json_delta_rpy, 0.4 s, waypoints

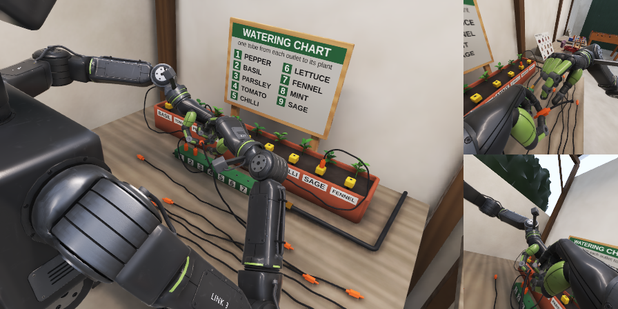R 452 -43 242, 18 75 -64, 40 54 74, 23, tips 15 21 125, 15 73 125, 6 44 74, -10 40 66, -21 39 60. L 458 -15 204, -49 -44 -75, -68 74 1, 2, tips 18 -34 106, 18 -57 108, 6 -44 63, -10 -43 56, -22 -42 51. Base. Camera -97 -470 664, 70 45 -56, 58 -81 8

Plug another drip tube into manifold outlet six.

{"right": {"position": {"x": -0.3, "y": 15.7, "z": -11.6}, "rotation": {"roll": 0.0, "pitch": -3.3, "yaw": -0.5}, "grip": 0.15, "thumb": {"thumb_x": 0.1, "thumb_y": 7.0, "thumb_z": 0.0}, "index": {"index_x": 0.1, "index_y": -6.0, "index_z": 0.0}, "middle": {"middle_x": 0.0, "middle_y": 0.1, "middle_z": -0.4}, "ring": {"ring_x": 0.0, "ring_y": 0.0, "ring_z": 0.2}, "little": {"little_x": 0.3, "little_y": 0.0, "little_z": 0.0}}, "left": {"position": {"x": 0.3, "y": 0.9, "z": 0.3}, "grip": 0.00, "thumb": {"thumb_x": 0.0, "thumb_y": -5.5, "thumb_z": -3.5}, "index": {"index_x": 1.0, "index_y": 6.5, "index_z": -2.5}, "middle": {"middle_x": 0.0, "middle_y": 1.0, "middle_z": 1.2}, "ring": {"ring_x": -0.2, "ring_y": 0.1, "ring_z": -0.2}, "little": {"little_x": 0.6, "little_y": 0.9, "little_z": 0.6}}, "base": {"forward": 0.1, "left": 0.0, "turn_left": 0.0}}
